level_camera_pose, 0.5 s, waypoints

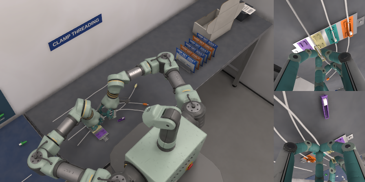R -142 1327 806, -24 94 -24, -31 -30 -90, 2, tips 0 -8 132, 8 5 133, -8 5 133. L -192 1309 743, 15 97 21, -75 -3 66, 10, tips 0 14 147, 9 -8 145, -10 -8 146. Base. Camera 1368, 1 81 59, 100 -2 0
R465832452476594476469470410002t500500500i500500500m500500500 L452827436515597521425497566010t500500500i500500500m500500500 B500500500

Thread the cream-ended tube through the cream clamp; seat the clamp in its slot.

R465840452478595479468473409000t500501499i499500499m501500499 L451833437509599509431500572000t500495497i498504498m501503499
